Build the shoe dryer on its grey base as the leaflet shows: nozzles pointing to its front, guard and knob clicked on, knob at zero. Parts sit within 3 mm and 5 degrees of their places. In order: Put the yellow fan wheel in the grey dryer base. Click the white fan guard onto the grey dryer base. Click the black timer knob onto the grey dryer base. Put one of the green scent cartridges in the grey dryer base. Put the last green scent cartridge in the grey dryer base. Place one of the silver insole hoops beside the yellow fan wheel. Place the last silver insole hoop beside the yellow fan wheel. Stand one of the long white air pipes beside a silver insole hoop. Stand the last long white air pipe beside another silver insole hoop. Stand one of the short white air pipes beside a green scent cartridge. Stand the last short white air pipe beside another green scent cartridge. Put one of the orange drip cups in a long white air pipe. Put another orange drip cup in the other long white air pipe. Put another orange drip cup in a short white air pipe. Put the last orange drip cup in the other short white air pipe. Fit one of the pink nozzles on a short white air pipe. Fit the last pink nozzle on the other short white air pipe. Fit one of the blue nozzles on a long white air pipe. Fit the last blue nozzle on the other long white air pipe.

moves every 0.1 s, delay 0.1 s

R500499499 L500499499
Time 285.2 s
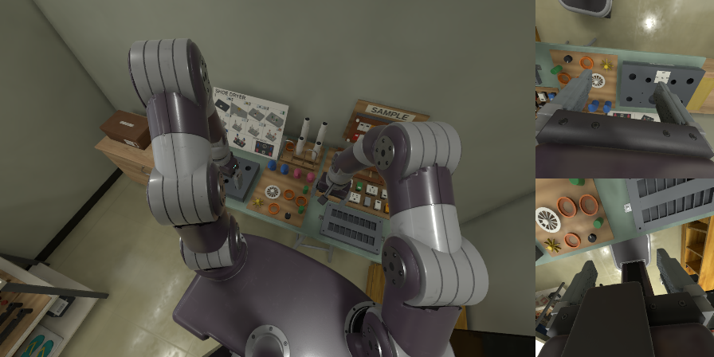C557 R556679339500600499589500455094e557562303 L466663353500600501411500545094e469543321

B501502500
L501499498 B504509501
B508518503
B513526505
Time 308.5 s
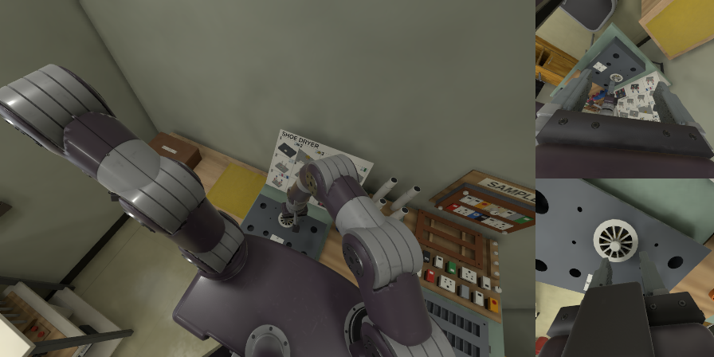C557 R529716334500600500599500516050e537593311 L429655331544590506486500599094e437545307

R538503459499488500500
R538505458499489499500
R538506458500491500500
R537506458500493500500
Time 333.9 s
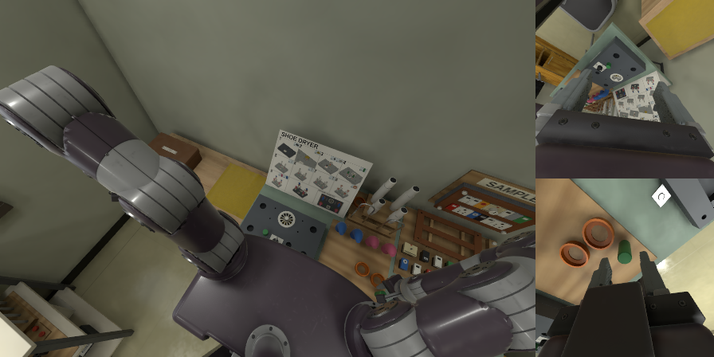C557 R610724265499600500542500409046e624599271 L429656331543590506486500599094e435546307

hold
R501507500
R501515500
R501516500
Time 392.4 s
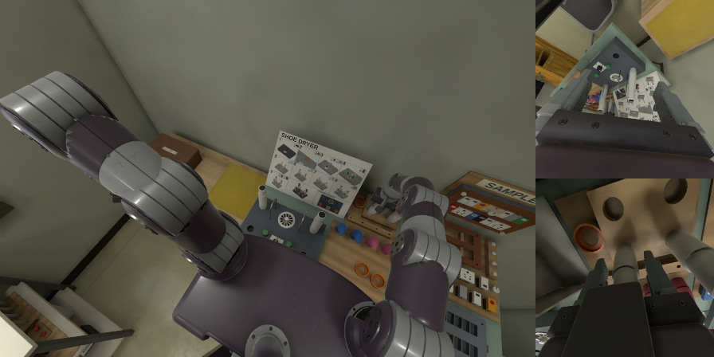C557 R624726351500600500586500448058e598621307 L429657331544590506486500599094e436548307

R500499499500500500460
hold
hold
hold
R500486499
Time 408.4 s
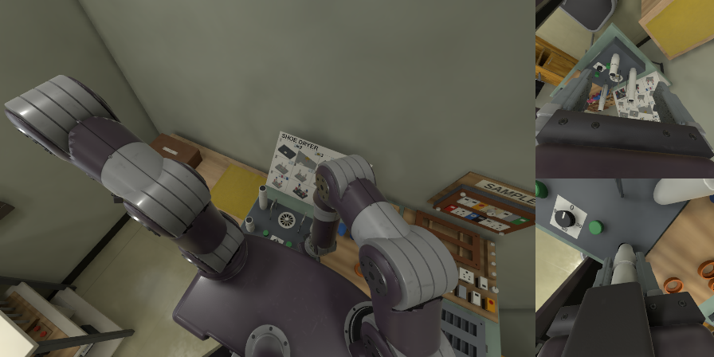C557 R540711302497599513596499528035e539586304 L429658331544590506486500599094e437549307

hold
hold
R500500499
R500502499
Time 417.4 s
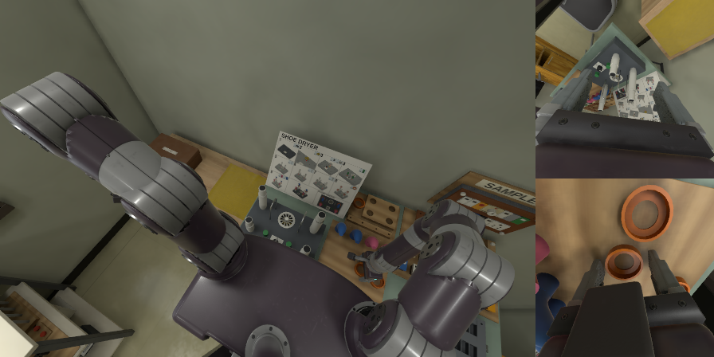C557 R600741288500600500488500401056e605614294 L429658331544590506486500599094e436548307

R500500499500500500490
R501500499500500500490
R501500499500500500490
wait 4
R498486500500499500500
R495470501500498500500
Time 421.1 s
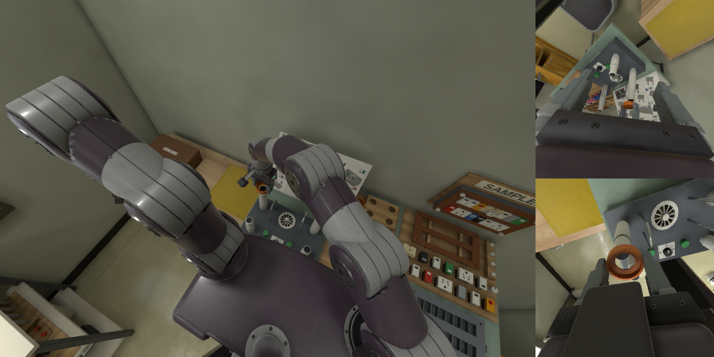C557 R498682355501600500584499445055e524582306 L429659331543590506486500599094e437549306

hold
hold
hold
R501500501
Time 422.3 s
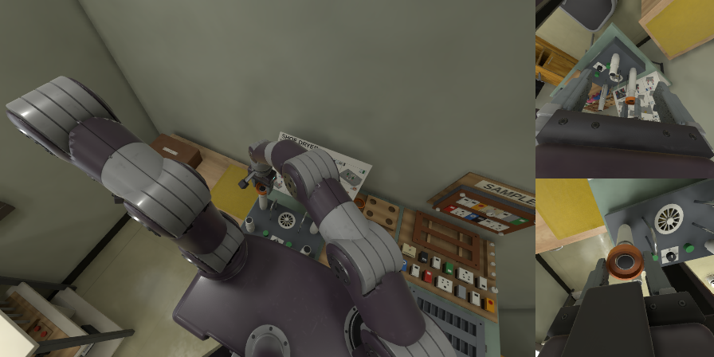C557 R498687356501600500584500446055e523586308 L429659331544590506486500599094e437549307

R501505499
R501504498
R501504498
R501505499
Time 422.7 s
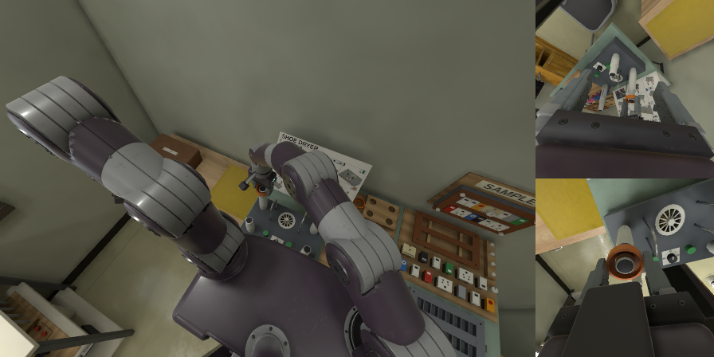C557 R498689356500600500584500446055e523587308 L429659331544590506486500599094e437549306

R501505499
R500505499
R500504499
R501504499
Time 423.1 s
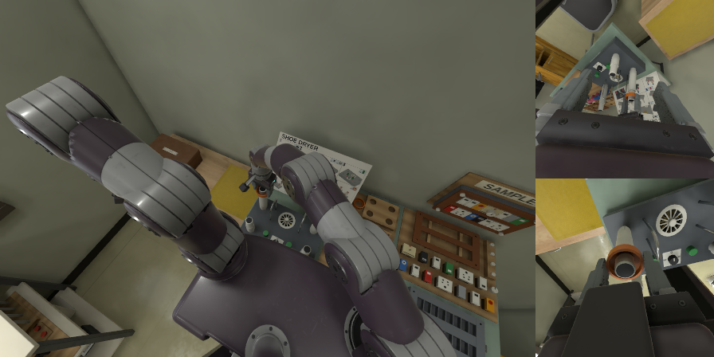C557 R498692356501600500584499446055e523589309 L429659331544590506486500599094e437549306

R501505499
R501505499
R501505499
R500505499
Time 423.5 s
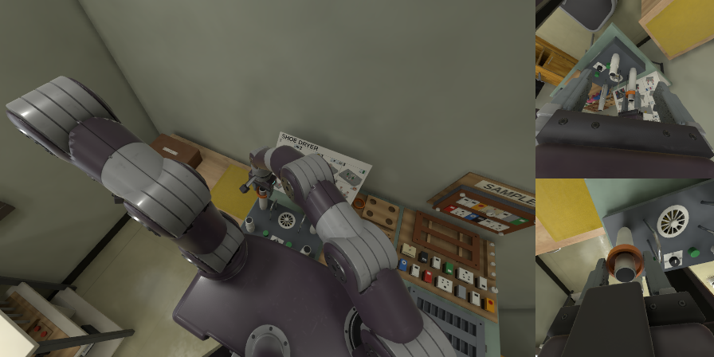C557 R498694356500600500584500446055e523591309 L429659331544590506486500599094e437549307

R500504499
R501504499
R501505499
R501504499
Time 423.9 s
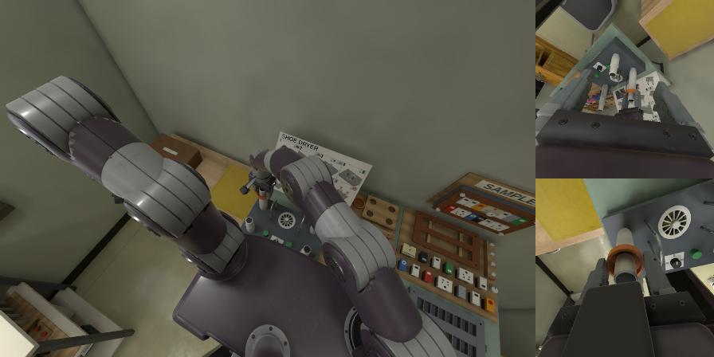C557 R498696356500600500584500446055e522593309 L429659331544590506486500599094e437549307

R501499498
hold
hold
hold
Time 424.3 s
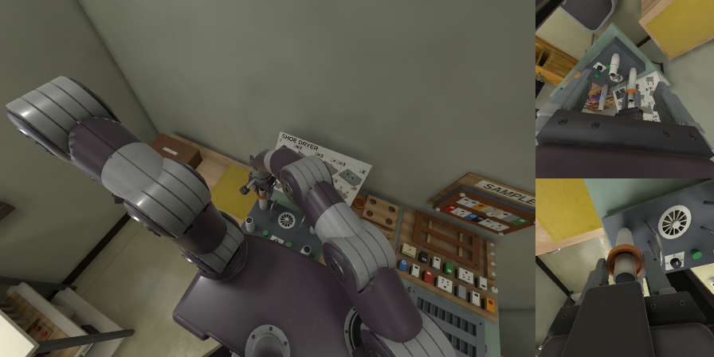C557 R498696356500600500584500446055e522593309 L429659331544590506486500599094e437549307

hold
R501499499
R501499499500500500525
hold
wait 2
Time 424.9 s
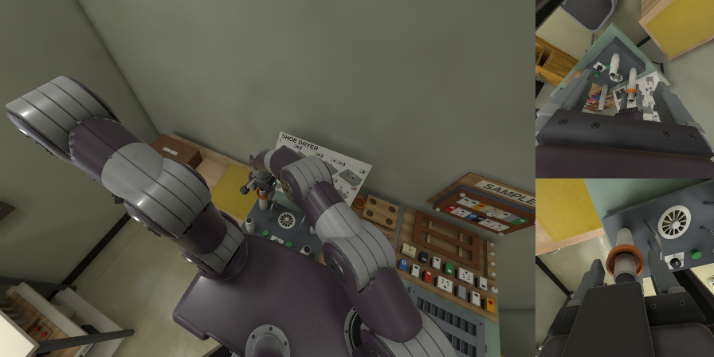C557 R498696356501600500584500446080e522593309 L429659331544590506486500599094e437549307

hold
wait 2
R502486498
R504472495
R509466488500498500500
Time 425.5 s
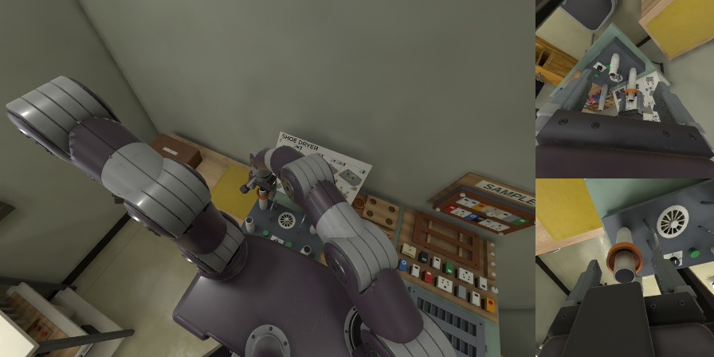C558 R498692356500600500584500446080e523591309 L429659331544590506486500599094e437549306

R516469479500497500500
R525477470500496500500
R532486462499496500500
R535495458499496500500
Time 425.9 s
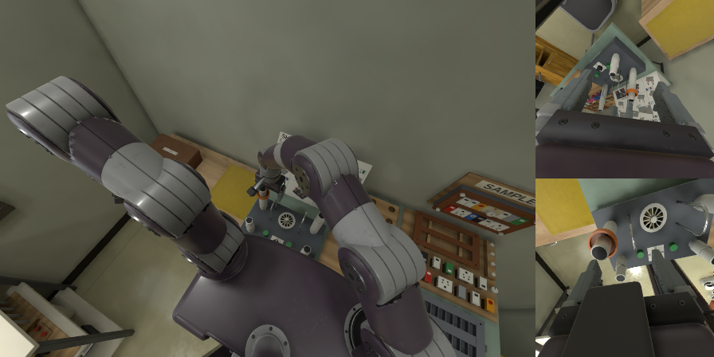C557 R506681346500600501587501450080e527574304 L429659331544590506486500599094e437549307

R537503459499496499500
R539508460499497499500
R541511463499498500500
R542515466
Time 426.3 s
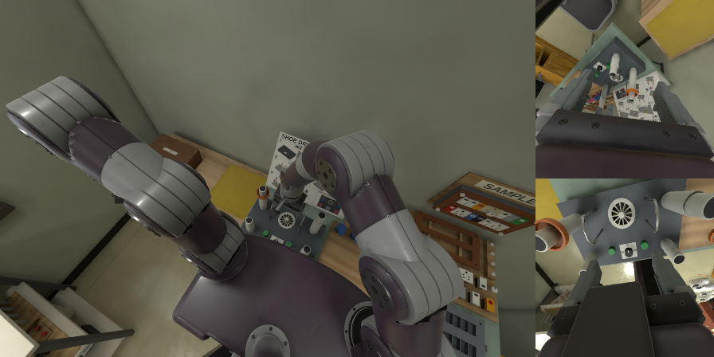C557 R522683329500600501589501454080e534564299 L429659331544590506486500599094e437549307

R544517468500501499500
R544519470500504499500
R545521471499506499500
R545521474499507499500
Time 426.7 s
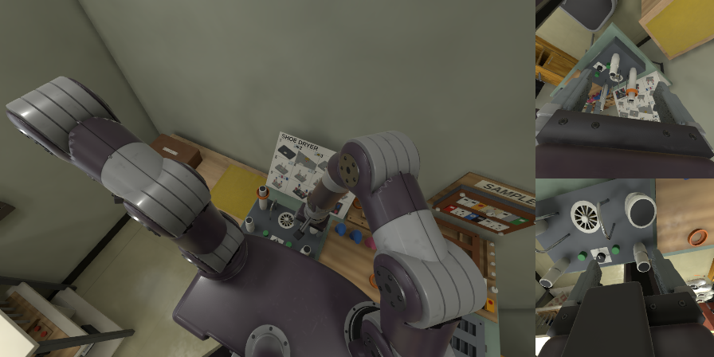C557 R541691315500600500587500451080e544564300 L429659331544590506486500599094e436549307

R546523475500508500500e534518514 Le501500500
R545523476500510500500
R546523477500512499500
R546524477500514499500
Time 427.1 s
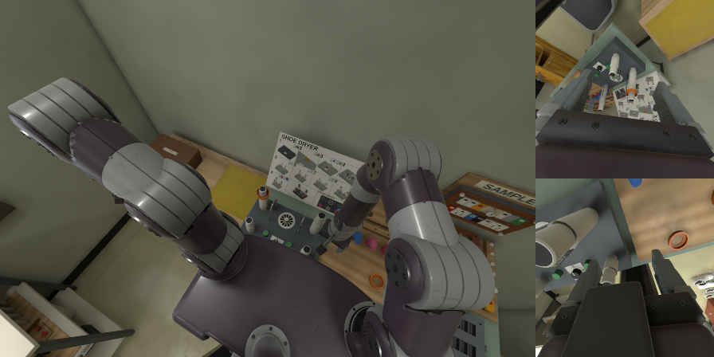C557 R560701305499600500580501440080e559572305 L429659331544590506486500599094e436550307

R546524477500515499500
R545523477500515499500
R546524476500516499500
R546524477500516499500
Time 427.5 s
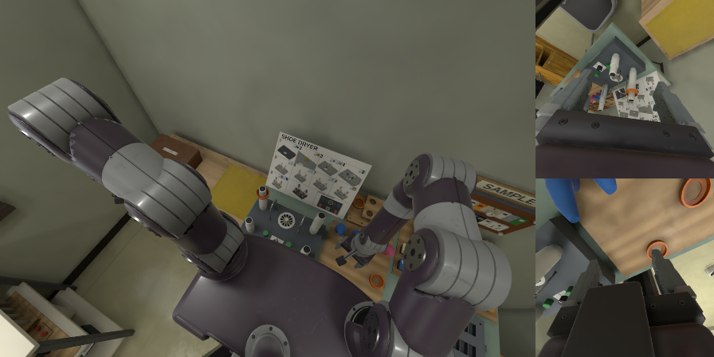C557 R580712295499600500564501423080e581584304 L429659331544590506486500599094e436550307

R545523477500516498500
R546523477500515498500
R546524477500515499500
R543525478500513499500
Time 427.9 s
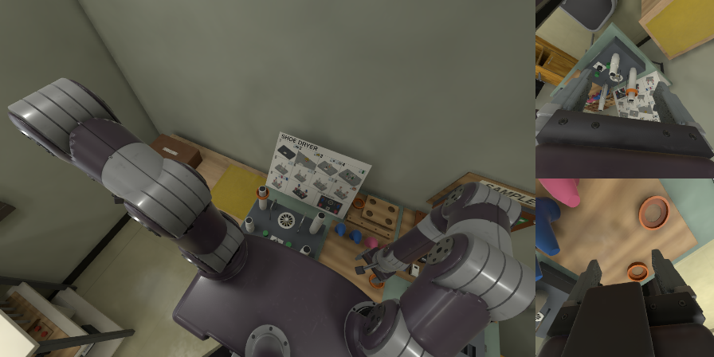C557 R599722285499600500545501411080e604594294 L429659331544590506486500599094e436550307

R538524480500511498500
R528524486500507498500
R516522492500504499500
R506513497
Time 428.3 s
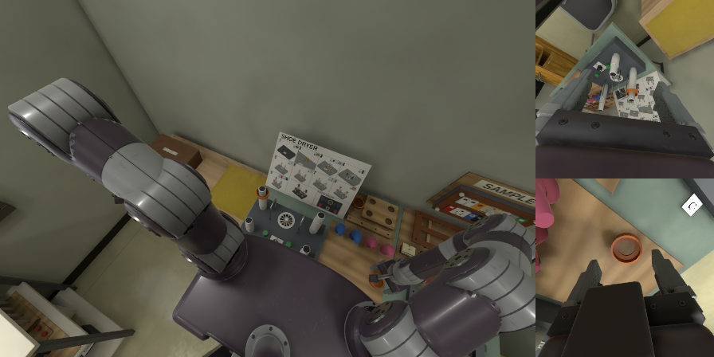C557 R613733278499600500532501405080e617605282 L429659331544590506486500599094e436550307

hold
hold
hold
R500508499
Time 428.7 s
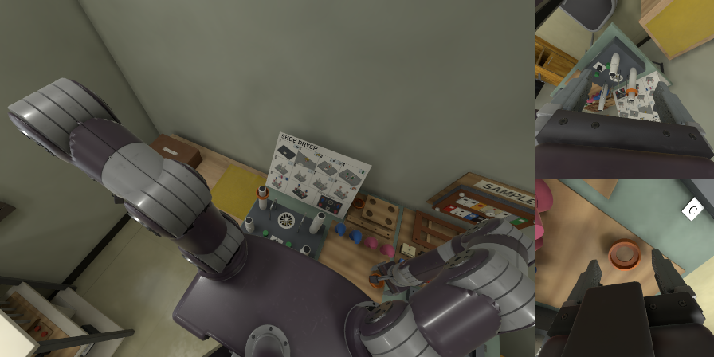C557 R614735278500600500531500405080e619608280 L429659331544590506486500599094e436550307

R499515500
R499516500
R500512500
R500506499
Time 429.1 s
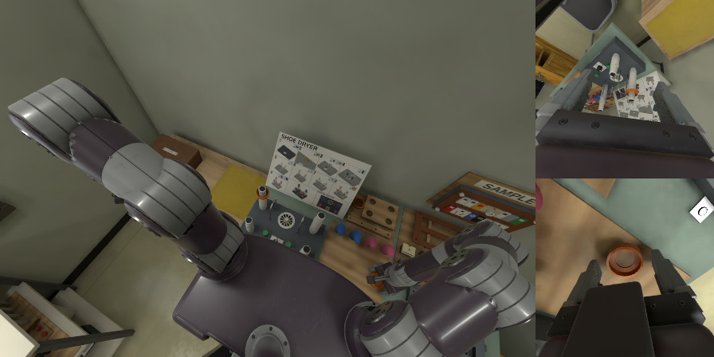C557 R613741278500600500531500405080e618613281 L429659331543590506486500599094e436550307

R500502499
hold
R500499500500500500460
R500499500500500500460
R500499499500500500460
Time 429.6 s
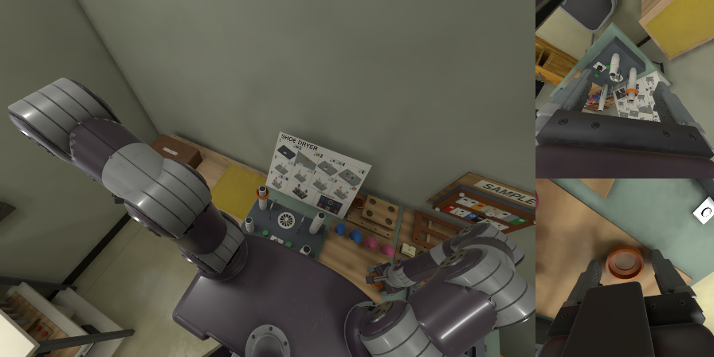C557 R613742278500600500531500405080e618615281 L429659331543590506486500599094e436550307

hold
R500500499500500500460
R500500500500500500460
R500500500500500500490
R500500500500500500490
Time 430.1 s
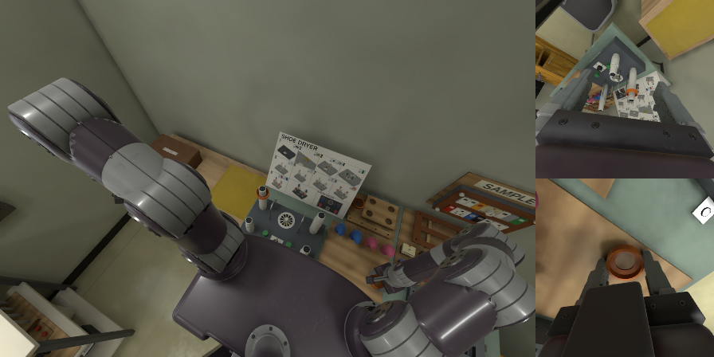C557 R613742278500600500531500405055e618615281 L429659331544590506486500599094e436550307

R500500499500500500490
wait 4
R500486500
R498471502
R492460506500499500500
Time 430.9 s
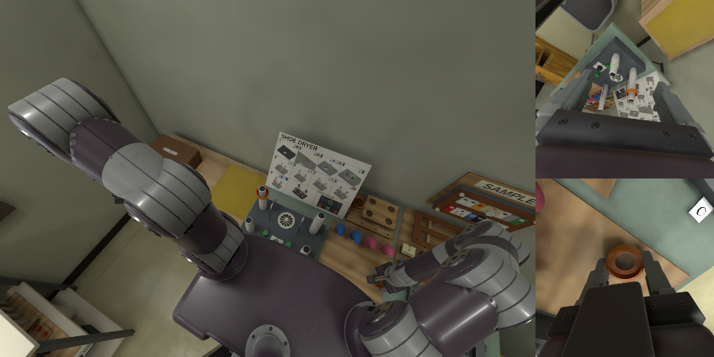C557 R613738278500600500531500405055e618613281 L429659331543590506486500599094e436550307

R486455510
R480454515499498501500
R475457519499496501500
R472461522500496501500
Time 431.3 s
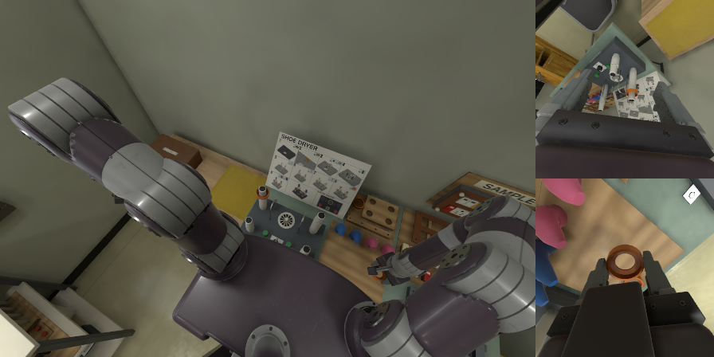C557 R607719284501600500534499406055e612594286 L429659331543590506486500599094e436550307

R469465524500495501500
R466468526500495501500
R465471528501495501500
R464472529501495501500
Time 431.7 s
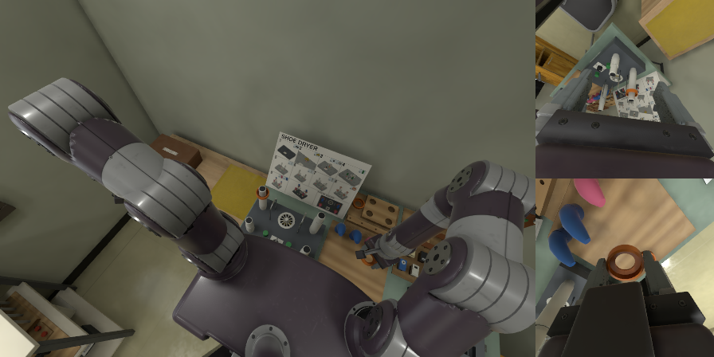C557 R593704295501600500540499409055e595578295 L429659331543590506486500599094e436550307

R465473528500495502500
R468476525500496502500e466478507 Le501500500
R473478523500498501500
R476481521500498501500
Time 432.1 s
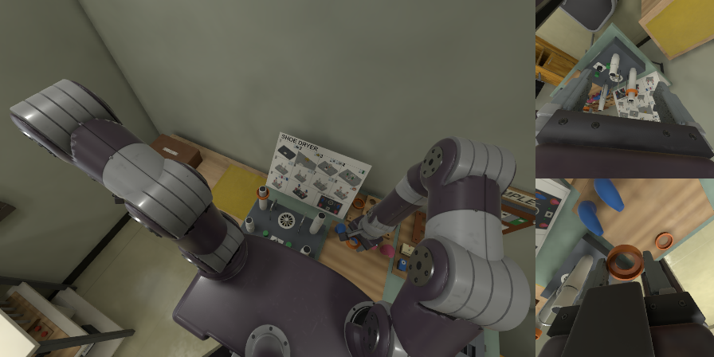C557 R579693307500600500546500411055e578567299 L429660331543590506486500599094e437551307

R478483518
R480484516
R481485514500500500500
R478484517
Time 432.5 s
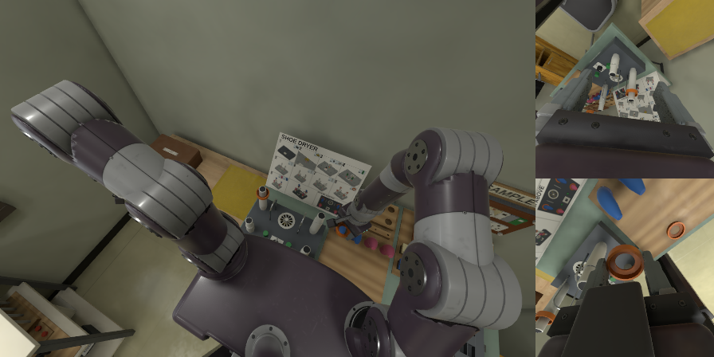C557 R569686315500600500547500412055e568561299 L429660331543590506486500599094e436551307

R472481522
R470483524500501501500
R474492521500502501500
R482503514
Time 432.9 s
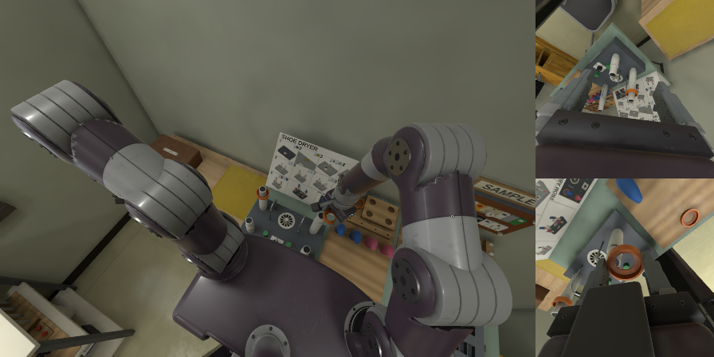C557 R558679325501600500547500411055e559557298 L429660331544590506486500599094e437551307

R490513508500501501500
R496515503
R499508501
R500501499501500500500
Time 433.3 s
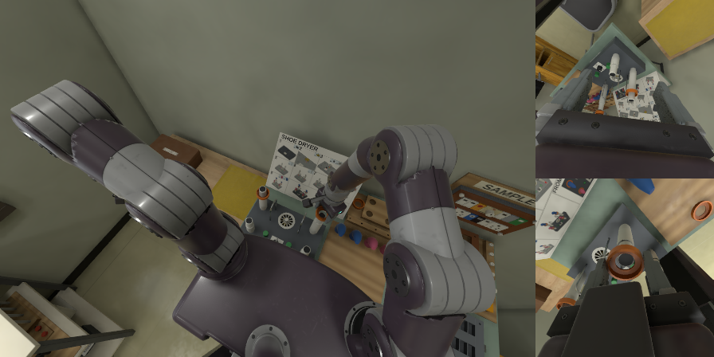C557 R553684328500600499545499411055e555562301 L429660331543590506486500599094e437550306

hold
hold
hold
R501500499
R500501498
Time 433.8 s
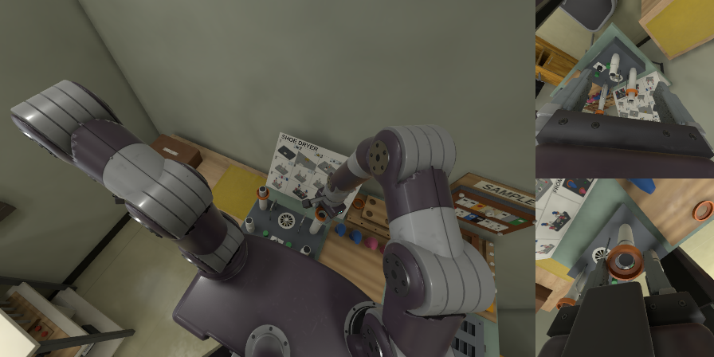C557 R553684328500600500545500411055e555562301 L429660331544590506486500599094e437550307

R499501497
R499502497
R500503498
R500504499
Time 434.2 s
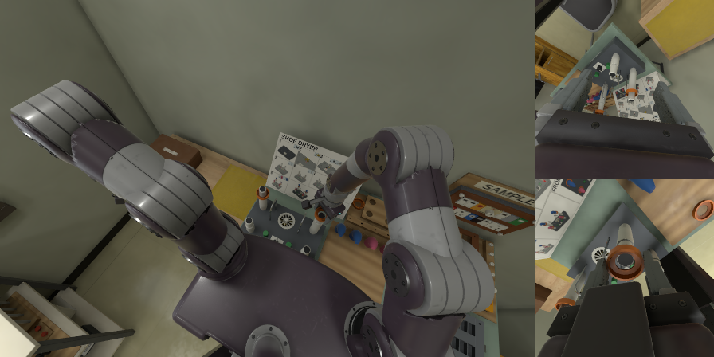C557 R553685327500600500545500411055e555563302 L429660331544590506486500599094e437550307

R501504499
R501505499
R501505499
R500505499
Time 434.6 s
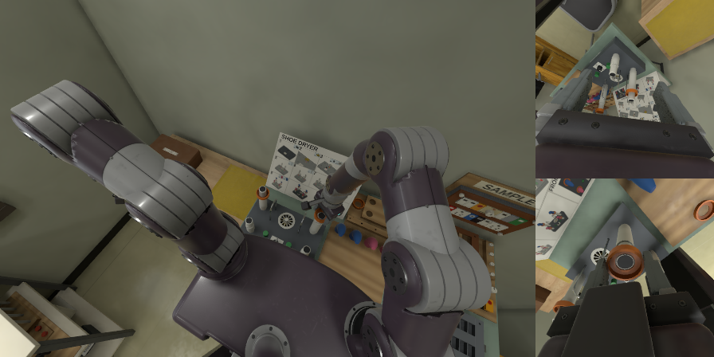C557 R553687327500600500545500411055e554564303 L429660331544590506486500599094e437550307

R500505499
R501505499
R501504499
R501505499
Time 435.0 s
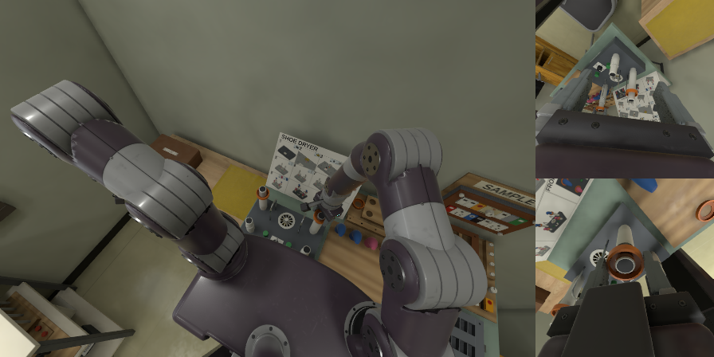C557 R553690327500600500545500411055e554566304 L429660331544590506486500599094e437550307

R500505499
R500505499
R501505499
R501505499
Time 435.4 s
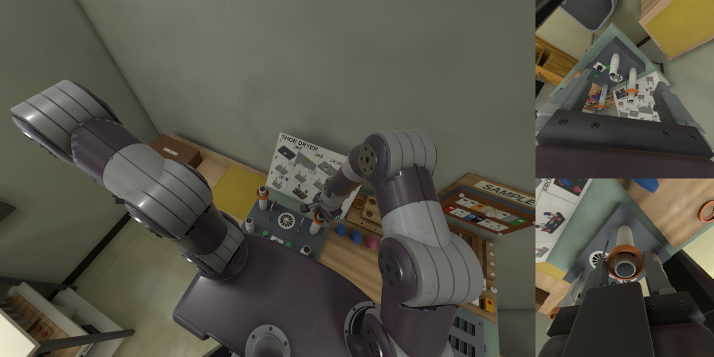C557 R553692327500600500545500411055e554569305 L429660331544590506486500599094e437550307

R501505499
R500505499
R500505499
R501505499
